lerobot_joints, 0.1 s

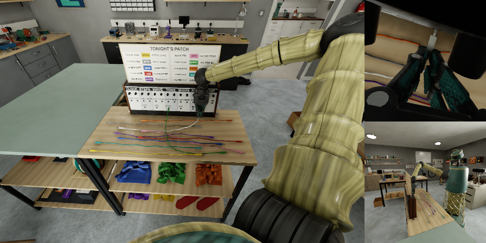R joints 155 61 4 108 -73 -59 62, 635 -568 73, 5 -4 -100, -64 -77 0, 8. Torso joints 625. Base. Head -37 40. Camera 118 -52 623, 61 -46 -65, -60 -80 0
{"j1.pos": 154.6, "j2.pos": 60.9, "j3.pos": 4.2, "j4.pos": 108.0, "j5.pos": -73.4, "j6.pos": -58.8, "j7.pos": 62.0, "grip.pos": 7, "t1.pos": 624.9, "forward.pos": 0.0, "left.pos": 0.0, "turn_left.pos": 0.0, "pan.pos": -37.0, "tilt.pos": 40.4}

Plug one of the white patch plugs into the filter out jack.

{"j1.pos": 154.6, "j2.pos": 60.7, "j3.pos": 4.0, "j4.pos": 107.9, "j5.pos": -73.8, "j6.pos": -58.4, "j7.pos": 62.7, "grip.pos": 0, "t1.pos": 624.9, "forward.pos": 0.0, "left.pos": 0.0, "turn_left.pos": 0.0, "pan.pos": -36.9, "tilt.pos": 40.4}
